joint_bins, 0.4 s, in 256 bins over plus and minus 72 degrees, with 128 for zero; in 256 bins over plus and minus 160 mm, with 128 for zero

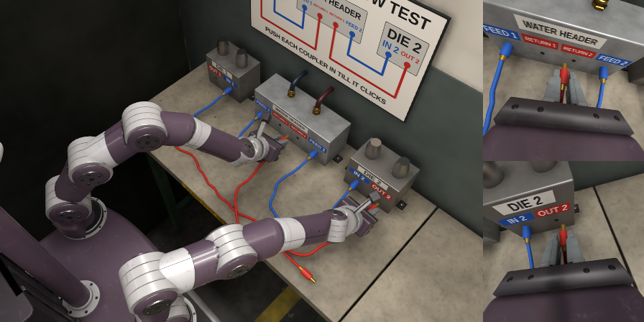R joints 19 4 80 37 56 15 114, 632 -336 68, 77 -4 -63, -5 -100 0, 17. L joints -29 37 13 89 80 -26 123, 627 -11 70, 78 7 -62, 8 -100 0, 17. Torso joints 641. Base. Camera 41 -517 1117, 36 43 -83, 72 -69 -4

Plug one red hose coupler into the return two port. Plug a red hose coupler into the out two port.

129 131 137 114 137 132 116 0 128 132 130 123 122 131 131 0 128 128 128 128
